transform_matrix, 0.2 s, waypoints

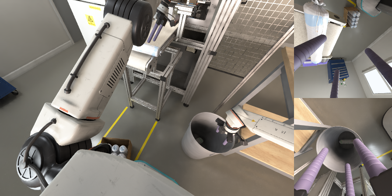R 570 -275 628, 6 -23 -97, -99 -11 -4, 78. L 699 352 1045, -42 30 -86, -78 -61 17, 116. Head 29 53. Camera 122 35 1365, 52 29 -80, 48 -88 0
right matrix: 0.098 -0.993 0.061 0.570 -0.966 -0.109 -0.234 -0.275 0.239 -0.036 -0.970 0.628; gripper: 0.078
left matrix: 0.469 -0.778 -0.418 0.699 -0.735 -0.607 0.302 0.352 -0.489 0.166 -0.856 1.045; gripper: 0.116
head: 0.501 0.930

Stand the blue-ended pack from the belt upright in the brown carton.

left matrix: 0.342 -0.813 -0.472 0.693 -0.729 -0.546 0.412 0.335 -0.593 0.203 -0.779 1.043
